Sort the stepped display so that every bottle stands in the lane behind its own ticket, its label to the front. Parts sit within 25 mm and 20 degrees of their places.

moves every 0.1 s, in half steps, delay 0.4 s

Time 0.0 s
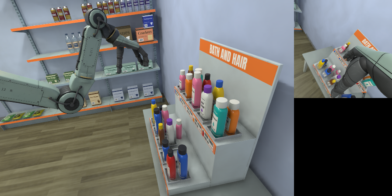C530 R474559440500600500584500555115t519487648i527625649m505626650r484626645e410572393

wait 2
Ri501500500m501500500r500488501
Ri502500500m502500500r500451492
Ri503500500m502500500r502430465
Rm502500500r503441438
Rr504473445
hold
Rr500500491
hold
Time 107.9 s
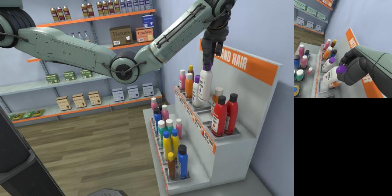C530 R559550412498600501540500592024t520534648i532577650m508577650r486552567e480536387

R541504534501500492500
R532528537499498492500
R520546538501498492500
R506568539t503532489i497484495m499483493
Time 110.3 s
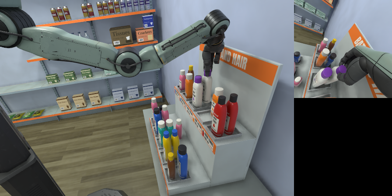C530 R569576436501600501537498593024t520534648i532577650m509577650r486552567e478542400

hold
hold
Rt501516496i498492498m499492497
Rt500501500i500499500m500499500
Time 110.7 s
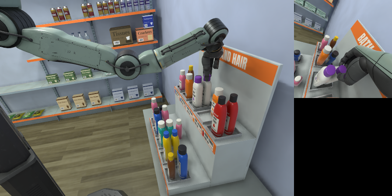C530 R568581436502600501537498593024t520534648i532577650m509577650r486552567e477543400

Rt500499500i500501500m500501500
R500498500
R500490500t500500499i500501500m500501500
R500480500t500499500i500501500
R498468504498494498500t500496500i500505500m500505500r500500501
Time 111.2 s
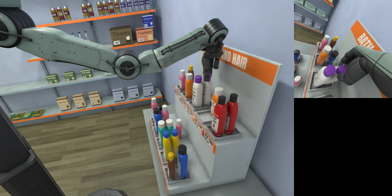C530 R568580436502600501537498593027t520532649i532578650m508578651r486552567e477543400

R491466511498488498500t500492500i499509499m500509499r500498505
R486470523497478494500t500491500i499510499m500510499r500499506
R481476530497470492500t500491500i499510500m500510499r500499506
R478484536497468492500m500506500r501499506
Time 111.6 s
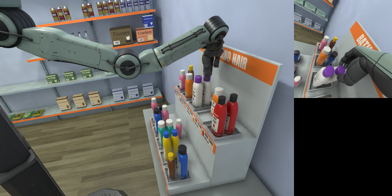C530 R569577436502600501536499593031t520530648i532581650m508580651r486552567e478542400

R476492540497468490500i500503500r501499505
R474498540499468490500r500499505
R472502537499466490500r500499503
R472508537499466490500
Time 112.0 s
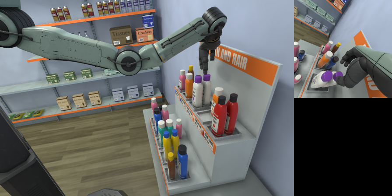C530 R565571442508600499516499599054t520520648i531593650m508593649r486550575e479540403

R472512535501468492500
R472516535503468492500
R472518535503468490500
R475520532503472492500
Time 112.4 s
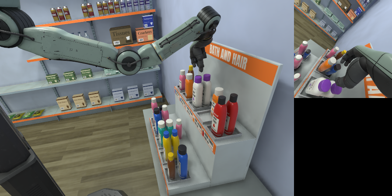C530 R559572450517599502490500600055t520519648i531593650m508593650r487548580e477542407

R477522526503476494500
R486522517500484496500
R495520506500494498500
R500510500
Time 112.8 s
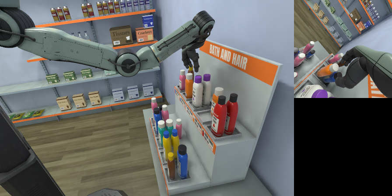C530 R554575458523597508467500595055t520519648i531593650m508593650r487548580e475545411

R500504498
hold
hold
R500512502t500502500i500499500m500498500
